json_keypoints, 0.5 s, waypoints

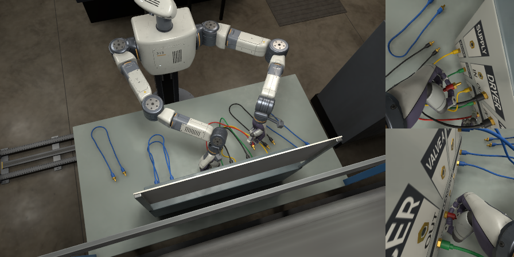R 719 61 49, 57 28 -77, -6 -93 -37, 2, tips 16 34 106, 18 57 110, 6 45 62, -10 43 55, -22 42 50. L 647 259 140, 46 -68 -57, 0 -64 77, 4, tips 18 -32 107, 18 -57 108, 6 -45 62, -10 -44 56, -22 -42 51. Base. Camera 983 -146 1350, -37 13 -92, 27 96 2
{"right": {"points": [650.5, 27.5, 142.4, 719.4, 70.9, 53.6, 718.1, 50.3, 45.3], "thumb": [16.4, 34.0, 106.2], "index": [18.2, 57.4, 110.4], "middle": [6.2, 45.0, 62.2], "ring": [-9.8, 43.2, 55.4], "little": [-22.1, 41.7, 50.5]}, "left": {"points": [592.2, 340.6, 208.9, 647.0, 251.3, 149.3, 646.9, 266.4, 131.2], "thumb": [17.9, -32.2, 107.1], "index": [18.3, -56.7, 108.3], "middle": [6.4, -44.8, 62.4], "ring": [-10.3, -43.5, 55.8], "little": [-22.0, -41.9, 50.6]}, "base": [0.0, 0.0, 0.000]}

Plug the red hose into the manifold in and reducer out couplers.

{"right": {"points": [647.4, 26.4, 144.9, 716.7, 72.8, 57.5, 715.0, 46.1, 46.7], "thumb": [16.2, 28.3, 106.5], "index": [17.8, 62.5, 110.1], "middle": [6.2, 44.8, 62.4], "ring": [-10.0, 42.7, 55.5], "little": [-21.3, 41.5, 51.2]}, "left": {"points": [595.2, 315.0, 283.6, 648.1, 231.8, 214.4, 647.9, 245.9, 200.2], "thumb": [17.9, -40.2, 102.0], "index": [21.4, -43.7, 101.4], "middle": [6.3, -44.8, 62.5], "ring": [-10.5, -43.5, 55.7], "little": [-21.5, -41.9, 50.6]}}
